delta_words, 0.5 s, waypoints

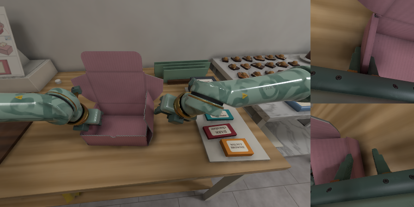R 28 344 303, -40 78 48, 89 46 0, 44. L -240 402 307, 0 90 45, 100 1 -2, 9. Base. Head -8 44. Camera 1221, 0 69 72, 100 1 0

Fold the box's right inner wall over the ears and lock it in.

R left 59 up 10 tipright 9 open 1 L down 4 away 2 tipaway 2 close 9 B500500500
